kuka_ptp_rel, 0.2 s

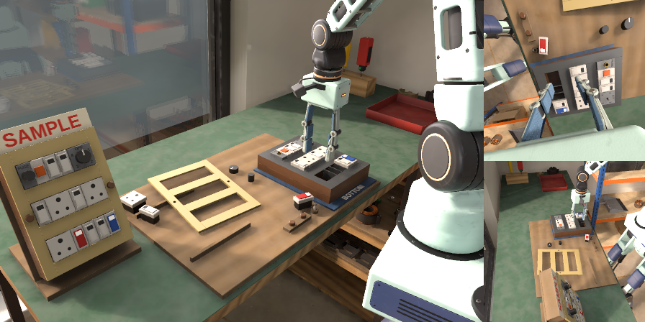R joints 45 18 13 121 -6 42 -110, 361 -226 126, 0 -1 -100, 99 -15 0, 54. Torso joints 385. Base. Camera -5 668 611, 48 -73 -49, -83 -56 2

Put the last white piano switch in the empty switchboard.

PTP_REL {A1 -5.98, A2 0.38, A3 1.84, A4 -0.42, A5 -0.70, A6 -0.23, A7 6.90}
